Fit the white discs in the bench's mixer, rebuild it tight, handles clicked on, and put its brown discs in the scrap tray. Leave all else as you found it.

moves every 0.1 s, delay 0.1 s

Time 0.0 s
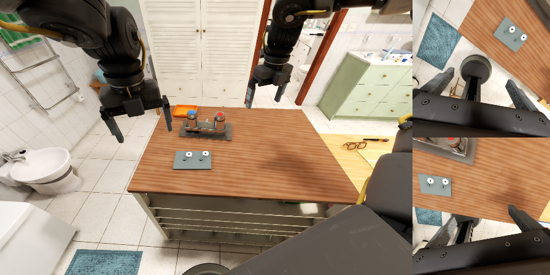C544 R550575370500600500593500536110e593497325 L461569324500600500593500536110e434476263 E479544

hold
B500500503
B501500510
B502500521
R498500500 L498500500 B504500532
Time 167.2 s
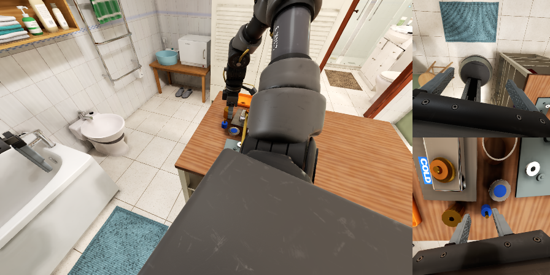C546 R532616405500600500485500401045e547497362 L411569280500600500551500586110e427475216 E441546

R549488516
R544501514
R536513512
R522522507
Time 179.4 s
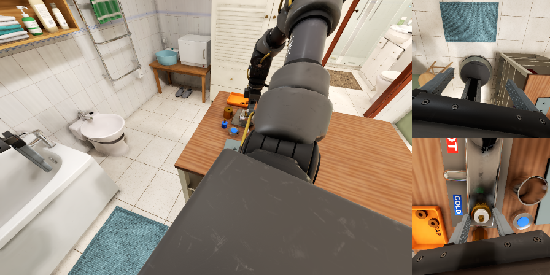C546 R555620412500600500485500401048e559505364 L411568280500600500551500586110e427475216 E441546

R490481497
R477479493
R465484488
R457494485
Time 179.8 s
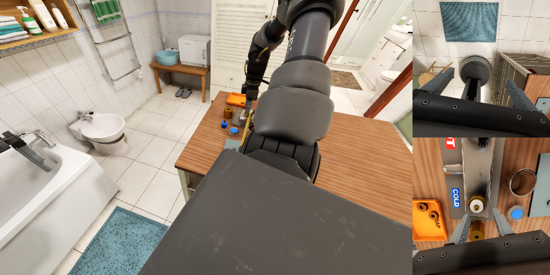C546 R547613410500600500485500401048e555499361 L411568280500600500551500586110e427475216 E441546

R453503485
R455511485
R456515486
R465516488e482507510
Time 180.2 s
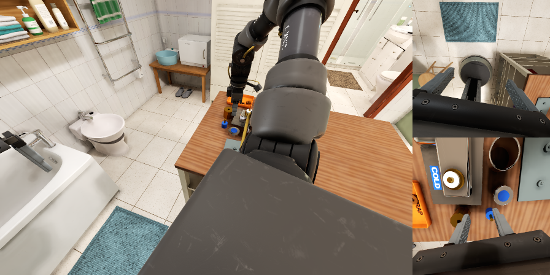C546 R529616404501600500485500401048e548499363 L411568280500600500551500586110e427475216 E441546

R476515492
R488509496
hold
hold
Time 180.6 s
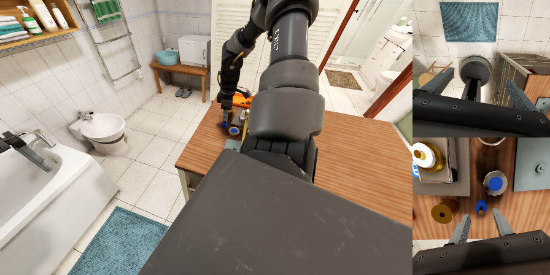C546 R523621401501600500485500401048e545502366 L411569280500600500551500586110e427475216 E441546

hold
hold
R500513500
R500527500
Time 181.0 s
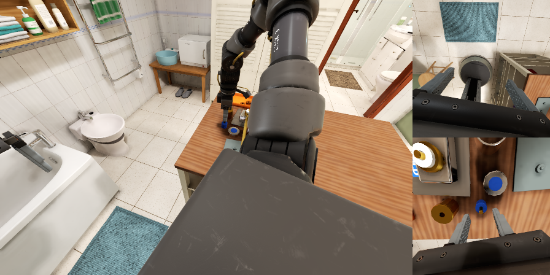C546 R523622402500600500485500401048e545503367 L411568280500600500551500586110e427475216 E441546

R501536500
R501534500
R500522500
hold
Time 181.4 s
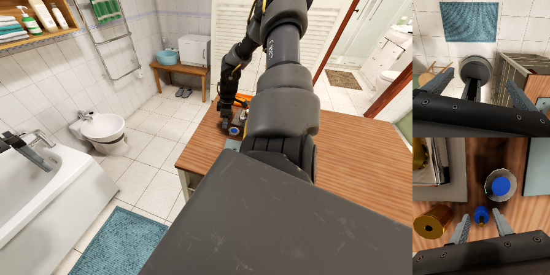C546 R523635401500600500485500401048e544512372 L411568280500600500551500586110e427475216 E441546

hold
hold
hold
R500500500500500500460
